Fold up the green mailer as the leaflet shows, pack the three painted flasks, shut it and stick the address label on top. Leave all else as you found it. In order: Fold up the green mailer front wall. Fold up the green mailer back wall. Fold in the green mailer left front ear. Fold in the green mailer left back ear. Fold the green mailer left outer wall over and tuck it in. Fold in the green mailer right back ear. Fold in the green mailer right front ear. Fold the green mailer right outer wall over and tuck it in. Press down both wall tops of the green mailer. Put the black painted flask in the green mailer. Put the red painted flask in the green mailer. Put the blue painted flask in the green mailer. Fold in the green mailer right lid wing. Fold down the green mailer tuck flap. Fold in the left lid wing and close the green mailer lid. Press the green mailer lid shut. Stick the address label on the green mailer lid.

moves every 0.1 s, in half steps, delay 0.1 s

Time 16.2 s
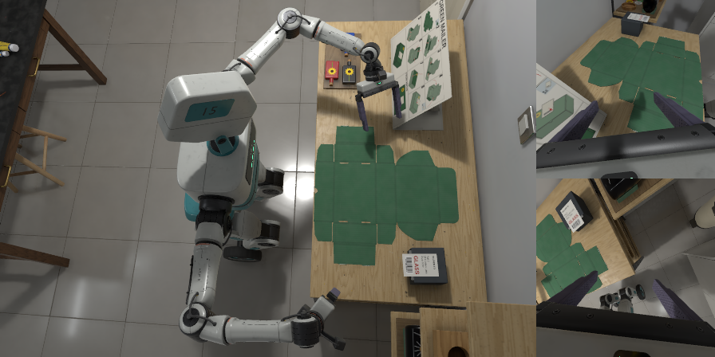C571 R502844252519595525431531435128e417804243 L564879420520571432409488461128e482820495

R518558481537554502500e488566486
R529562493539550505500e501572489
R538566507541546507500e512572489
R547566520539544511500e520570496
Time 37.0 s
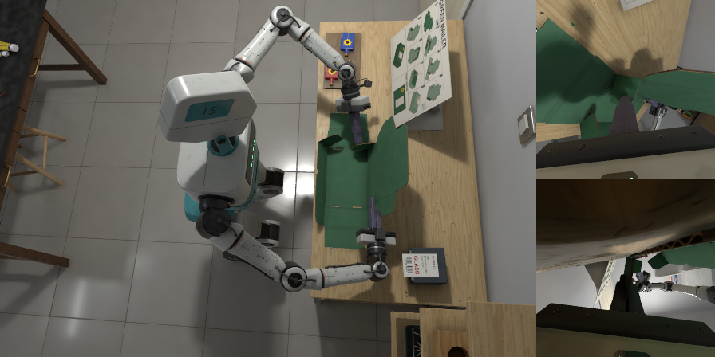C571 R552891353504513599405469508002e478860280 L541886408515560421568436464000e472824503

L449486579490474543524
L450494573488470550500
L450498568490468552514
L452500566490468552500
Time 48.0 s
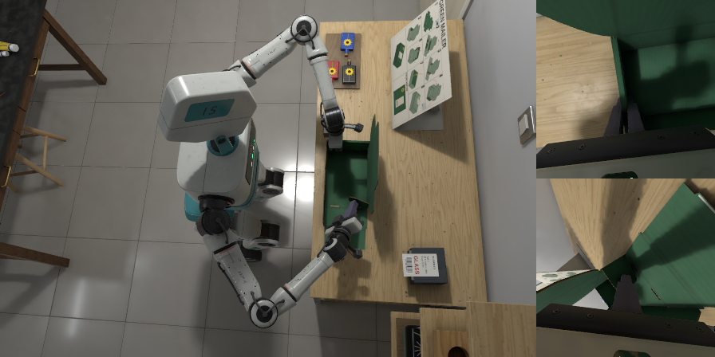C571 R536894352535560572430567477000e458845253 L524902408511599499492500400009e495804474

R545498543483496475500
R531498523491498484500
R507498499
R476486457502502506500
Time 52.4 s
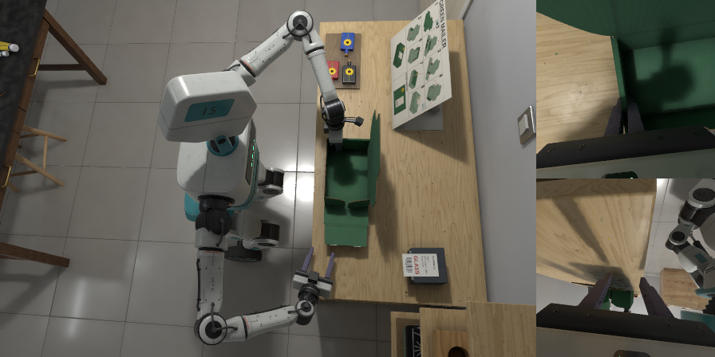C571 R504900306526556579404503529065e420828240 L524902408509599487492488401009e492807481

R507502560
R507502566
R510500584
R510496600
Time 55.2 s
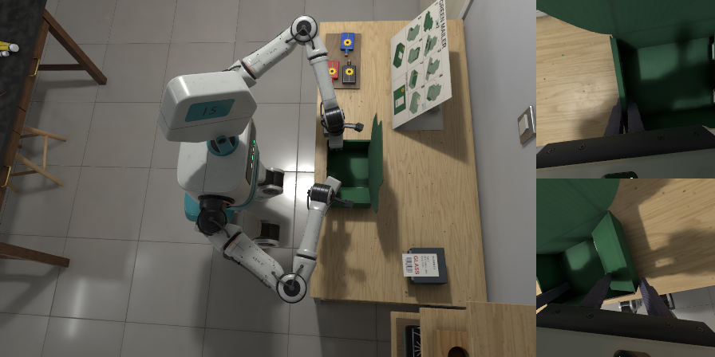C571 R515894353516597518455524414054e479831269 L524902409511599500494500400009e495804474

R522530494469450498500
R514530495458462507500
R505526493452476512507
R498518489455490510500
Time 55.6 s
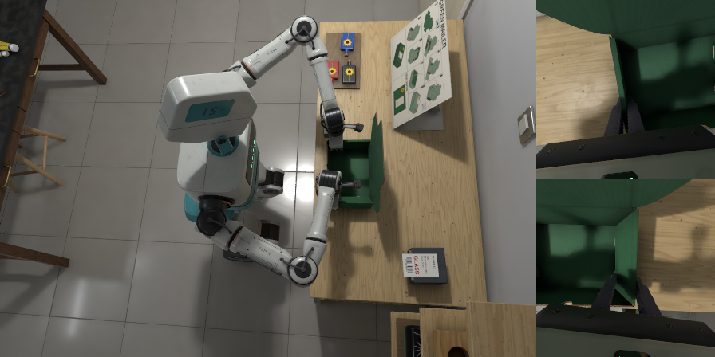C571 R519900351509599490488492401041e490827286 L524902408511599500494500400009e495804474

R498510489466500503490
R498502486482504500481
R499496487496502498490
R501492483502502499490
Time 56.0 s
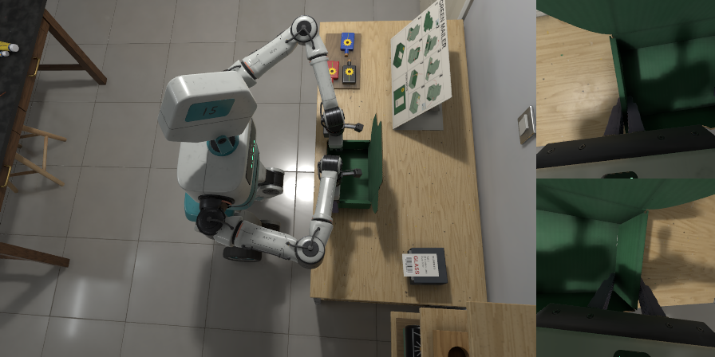C571 R518901349508597475488476404047e494826294 L524902408511599499493500400009e495804474

R501492486506502500490
R503492497516500500490
R501492502524498497462
R501494504529498496500
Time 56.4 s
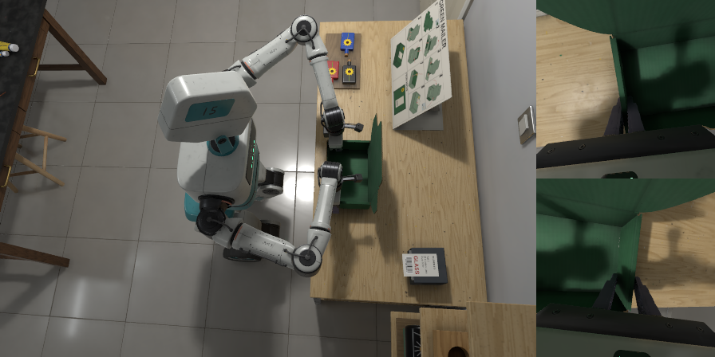C571 R518899348509598485489486402038e491826288 L524902408510599499492499400009e495805474

R501496504521498497500
R500502497496500501500 L500500500500500500500
hold
R500502500
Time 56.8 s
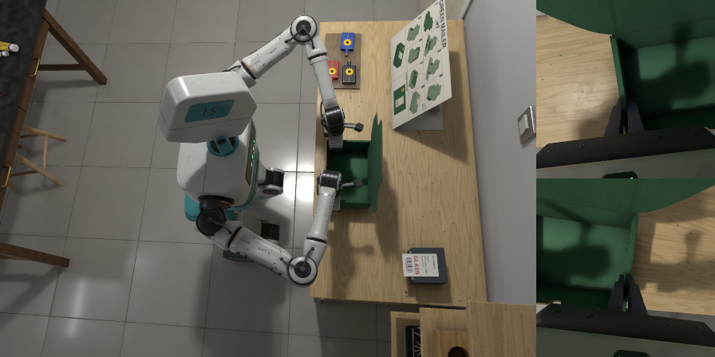C571 R518898349510599495491496400009e488827281 L524902408510599498492499400009e495805475

hold
hold
R498518501497506500505
R497532500500508500500
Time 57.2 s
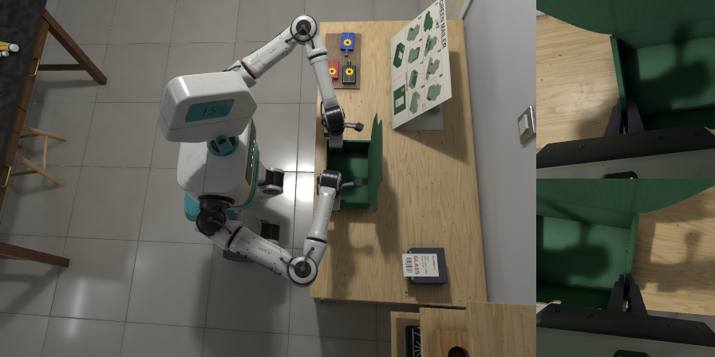C571 R518899349511599497491498400009e487828280 L524902408511599498492499400009e495805475

R497534497
R500538497
R500544497494506502505
R499544496
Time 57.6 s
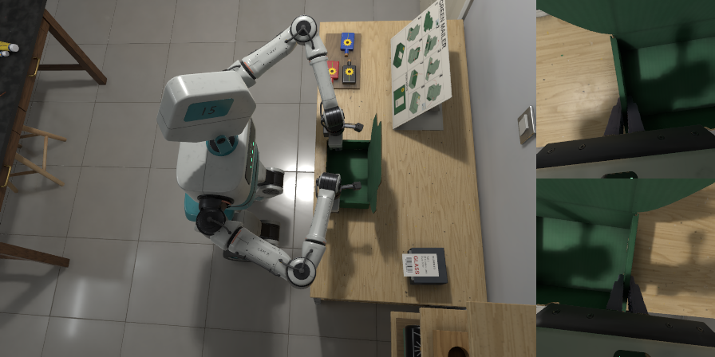C571 R519901349511599498490499400010e487829279 L524902409511599499492500400009e495805474

R496536495494506502505
R496530495
hold
hold
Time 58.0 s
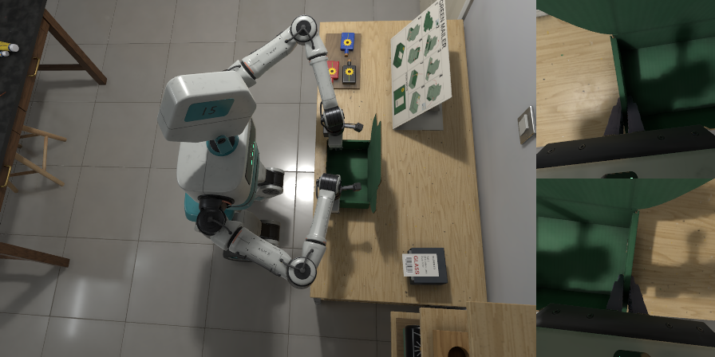C571 R519903349512599498489499401010e487830279 L524902409511599499492500400009e495805474

R497514497495504504510 L501498492497500500511
R497508497
R498504504
R498502504 L501496492
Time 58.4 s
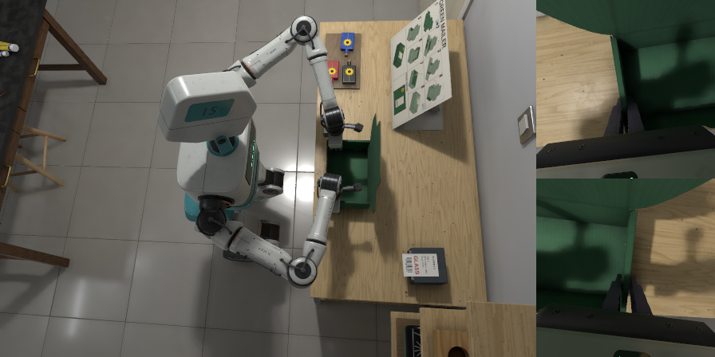C571 R518903348510599496488497401019e487830280 L524902408511599499492500400009e495805474

hold
R498494501 L499492498498500501500
R498454501 L500456500
R500410503 L500416500
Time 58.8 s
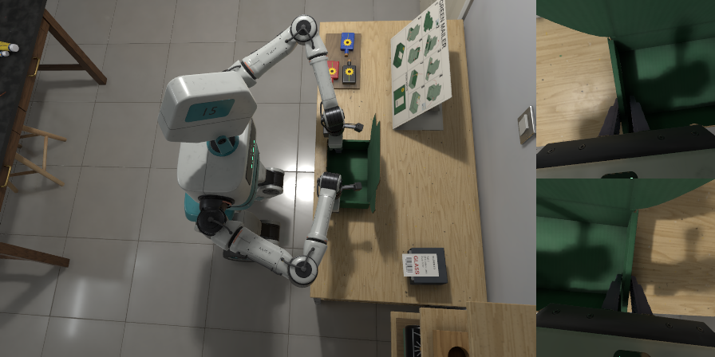C571 R518899349510599496488497401020e488828281 L524898407510599498492499400020e494803475

R500402503 L498406501
R498422501 L500424503
R499462490 L502464511
R498500480 L503500519
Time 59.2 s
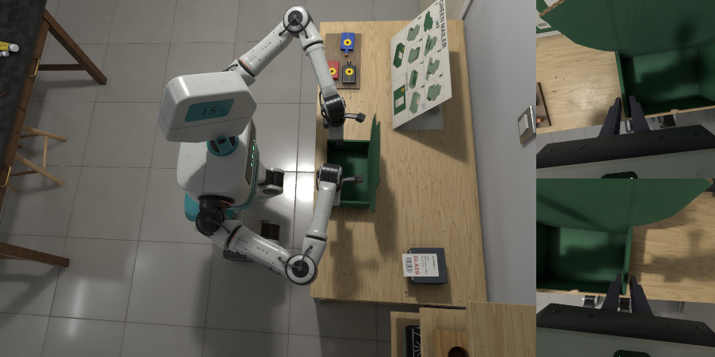C571 R518883349510599496488497401020e488821281 L524882408511599498492498400020e491797477

R500520484 L502522514e498504507
R500528494 L501528504
R499526498 L500526500
R500530497 L500524500
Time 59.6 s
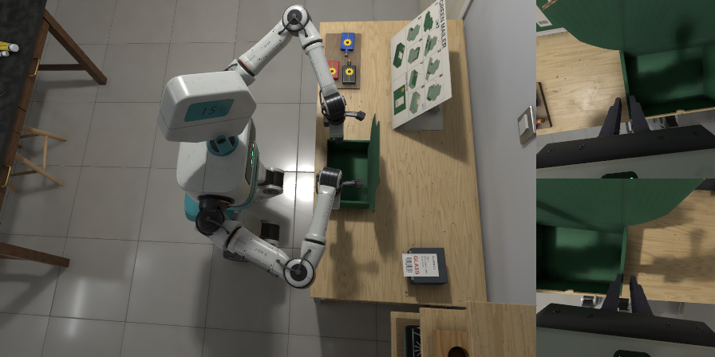C571 R518885347511599496488497401020e486821278 L524885410511599498492498400020e490798479

R500532497 L501522502
hold
R499530496
hold
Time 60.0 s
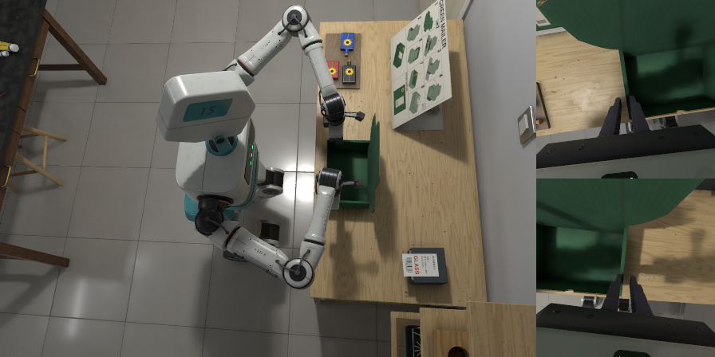C571 R518885347511599497488498401020e486822278 L524886410511599497492498400019e490799479

R499522496497500503515 L501508504501500502516
R499474498498502501500 L502460506503498500500
R494426500501510502516 L505414517503492500518
R480424499511536498500 L510430563506468500500
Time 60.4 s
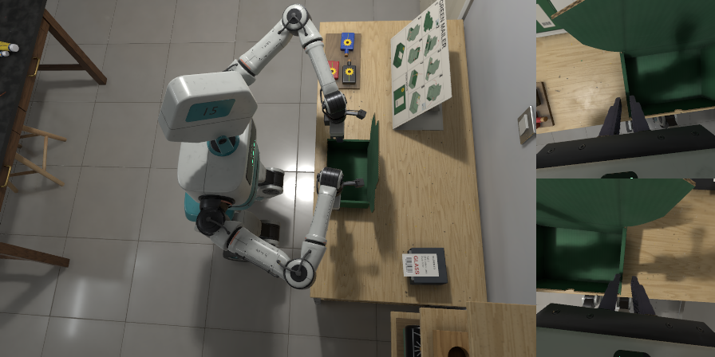C571 R518878346510600497485499401036e486818278 L525877412510599498494499400038e487796481

R469462495521562500500 L517484613511444501503e460492546
R471490494527574503500e465502451 L525516635513432499500e461504547
R472496492527576506500 L525520638513430497500e464512544
R478496493526574509500 L523520639514432495500e469532546
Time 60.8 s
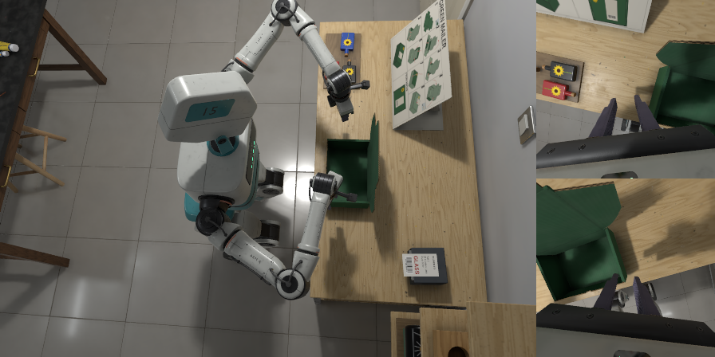C571 R511873345510599510437515423036e479818268 L529877439509599511540506409041e479796491

R485498492527572513500 L525520641515432492504e472542543
R491498489529572515500 L526522639516432491500e473544539
R494498490529574515500 L525522641518432487500
R496498490529572517500 L525520641518432484500
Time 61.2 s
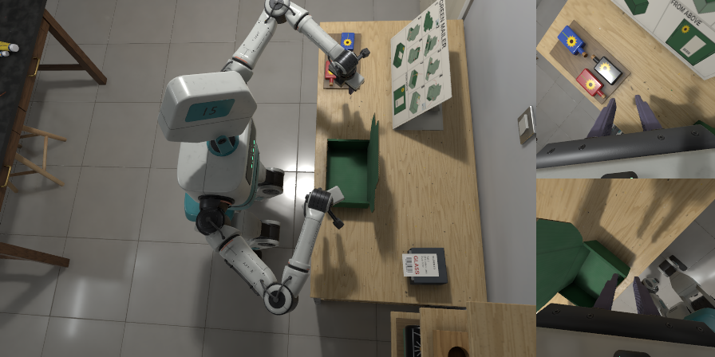C571 R508872343510596526405518473036e470821259 L534881469506597525580510442045e472805500

R499496490527570522500 L525520641517432483504
R501496489528570526500 L525522641517434480500
R505496488528568529500 L524518631517440480500e491532514
R508496488528566532500 L515510580512462487500e497528508
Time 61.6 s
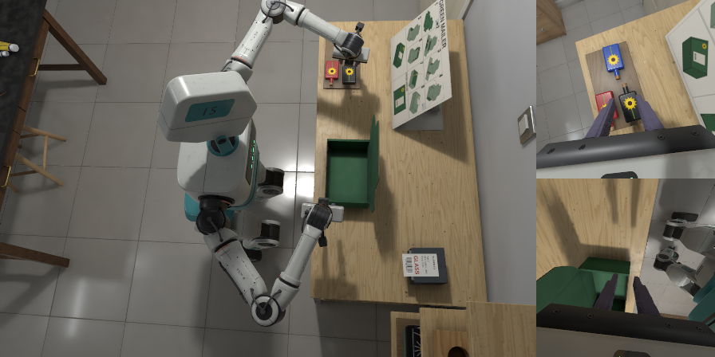C571 R509871341511592539402502521036e463824253 L538884496503593537598504482049e469809503

R508496488529566533500 L504506529
R508496488529566533500
R512494487529564536500 L500500500
R515494487528562542500e471500485
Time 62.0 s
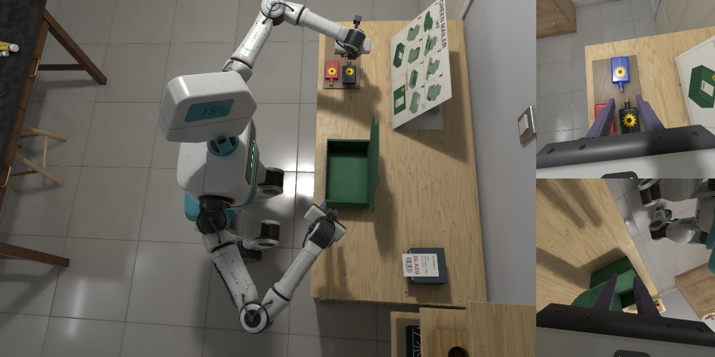C571 R511870338511583555433465566036e452827247 L539885503503591541600500494049e469813504

R517494486528560544497
R518494487528556544500
R519494486528554547500
R522494486528554550500
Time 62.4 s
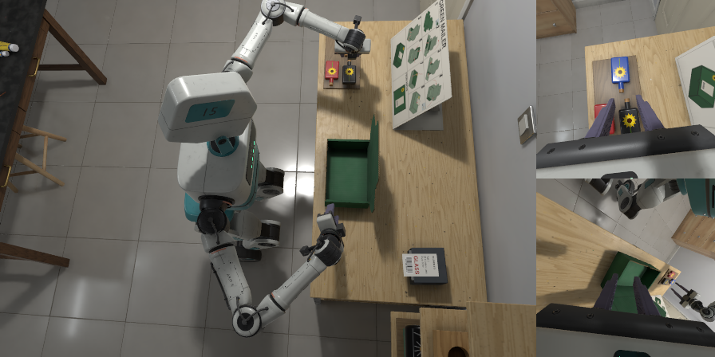C571 R514869335510575566477438575036e449827246 L539885503503591541600500493049e469813504

R524494485528554550500
R524494485528552553500
R529494485528548556500
R532494485529544557500
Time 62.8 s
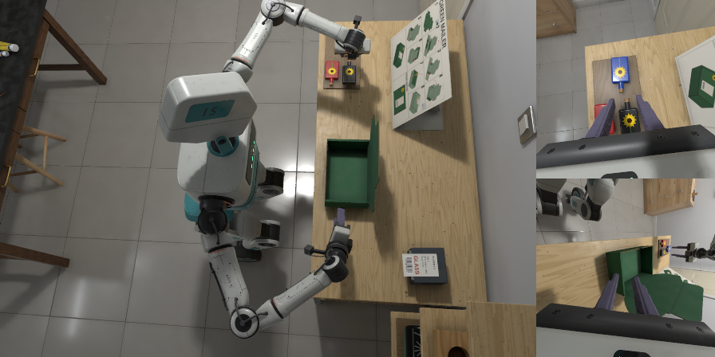C571 R520867332511564576534425557033e446829245 L539885503503591541600500493049e469813504

R534492484529542560500
R535492482529542560500
R538494483529540560500
R548492482528536563500e530502513
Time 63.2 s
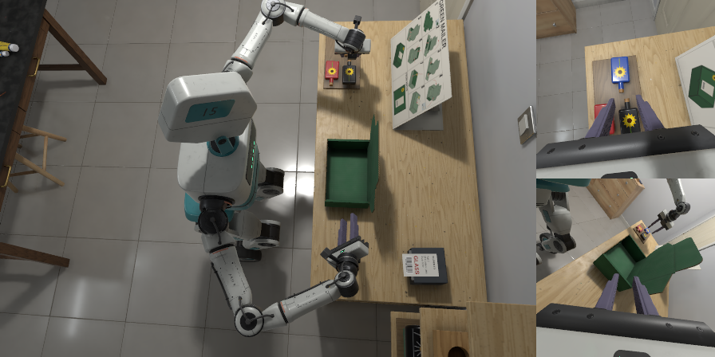C571 R528865328511551586579444523033e449831246 L539885503503591541600500493049e469813504

R555492481528532566500
R562492480528530566500
R559494480526528563500
R538496488515518538500
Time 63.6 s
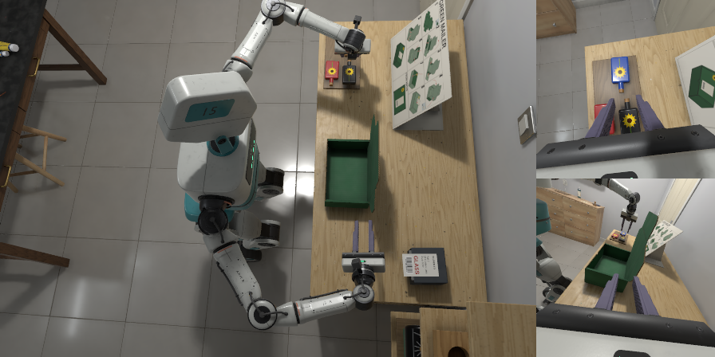C571 R540864324510537593599489494033e458832251 L539885503503591541600500493049e469813504

hold
R500498500500502500500
hold
R500500500 L500504500500500500487
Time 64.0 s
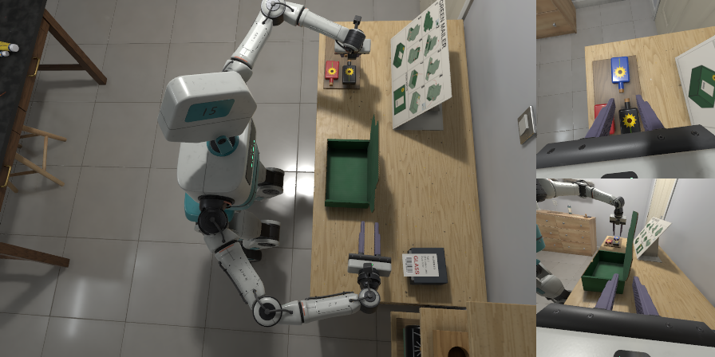C571 R543863323512534593599500488033e461833253 L539885503503591541600500493049e469813504

L501526502
L501550502
L501560502
L501556502
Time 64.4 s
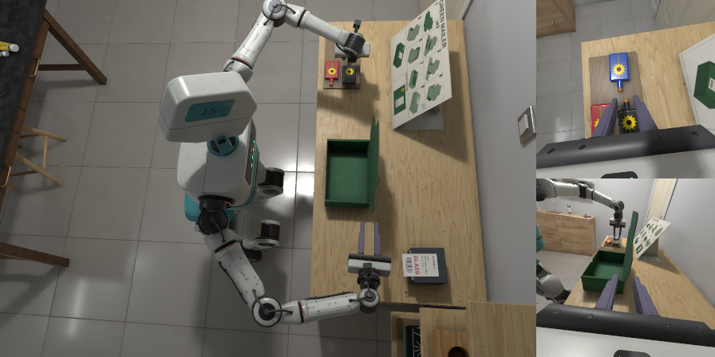C571 R543863323512534593599500488033e461833253 L539893503502591541600500494036e469815504

L499538498
L499520496500500500464
L500508497
hold
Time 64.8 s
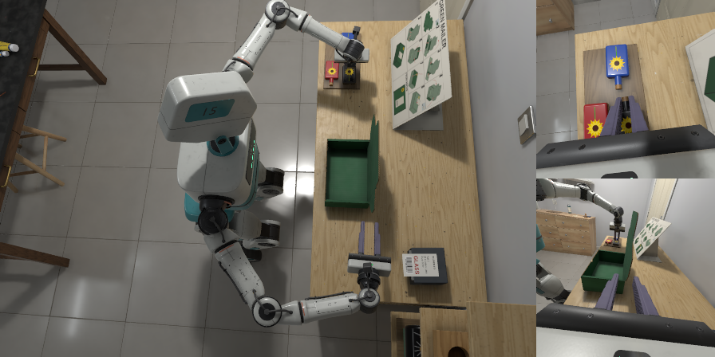C571 R543863323512534593599500488033e461833253 L539900503502591541600500494016e471817503

L500504500
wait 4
L500498500
L500468500e490484504
L500432494499502498500e488478505
L499414472497508500500e491476502
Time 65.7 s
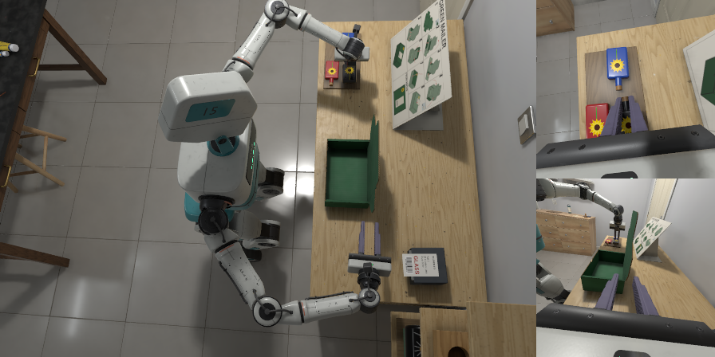C571 R543863323512534593599500488033e461833253 L539893502503591540600500493016e470815504

L498420443497516503500e499472496
L499450408494530505500e511474488
L500480378492540507500
L499496365492542507500
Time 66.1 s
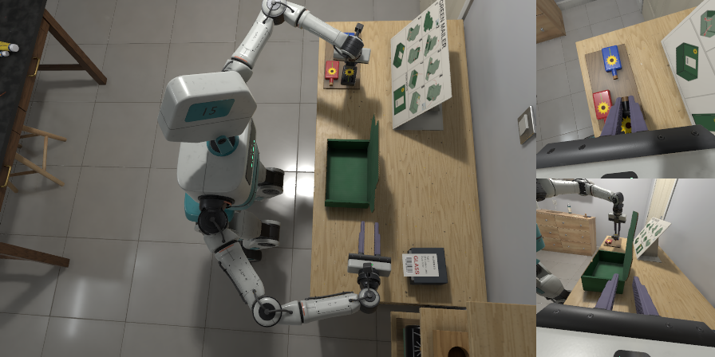C571 R543863323512534593599500488033e461833253 L539881483509593536596502472016e472809501

L498500364493542504500
L498500364491544502500
L498498364491544502500e541478456
L498496364494544502500
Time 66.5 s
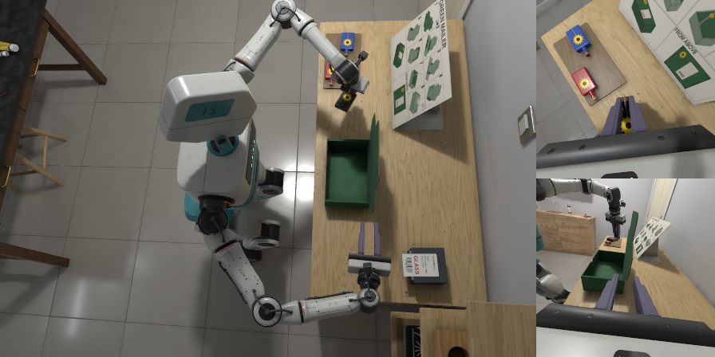C571 R543863323512534593599500488033e461833253 L539881453517595527581502442016e481806493

L499496362494544500500
L499498362496544498500
L496498365496544498500
L499496365497546497500e542488426
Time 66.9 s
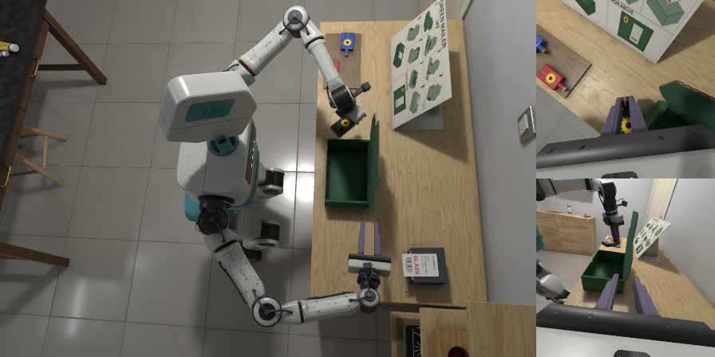C571 R543863323512534593599500488033e461833253 L539880426525595519561500420016e489804482

L499496365497546497500e538486419
L498496364499544496500
L498496364499544493500
L499496365501544492500
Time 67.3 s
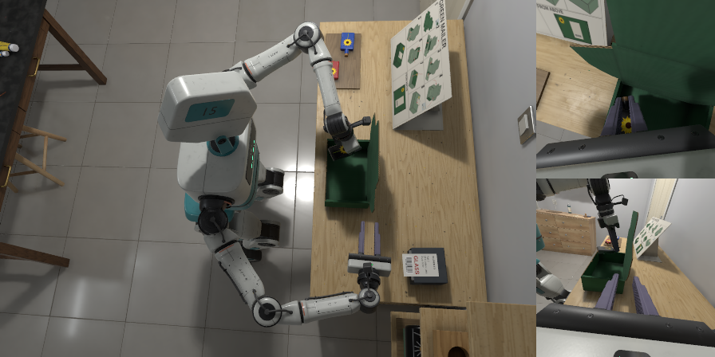C571 R543863323512534593599500488033e461833253 L539880396532594509530499405016e499801464

L499494365501544492500
L499494365501544492500e512500404
L498496374502540490500e505500408
L499496423502524493500
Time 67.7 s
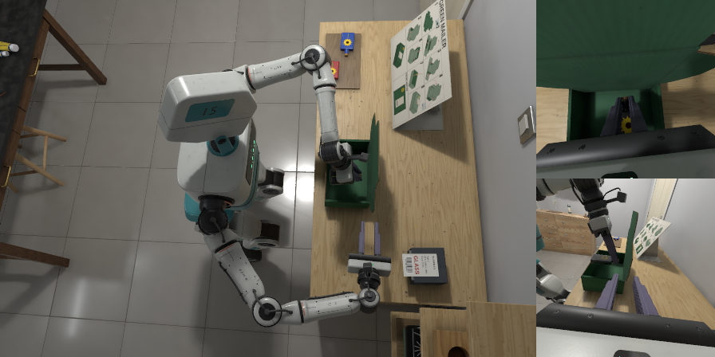C571 R543863323512534593599500488033e461833253 L538879366539592499497500400016e503802443

L502498475
hold
hold
hold
